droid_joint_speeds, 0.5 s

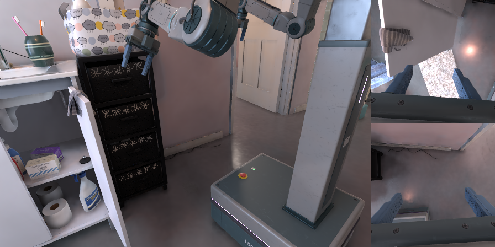R joints 16 13 101 13 -102 3, 583 -319 900, 26 0 -97, 0 -100 0, 110. L joints -9 25 116 -5 -109 3, 381 460 859, -1 50 -87, 1 -87 -50, 70. Torso joints 837. Camera -320 745 967, 74 -52 -42, -60 -80 -6

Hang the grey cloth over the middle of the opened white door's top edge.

done
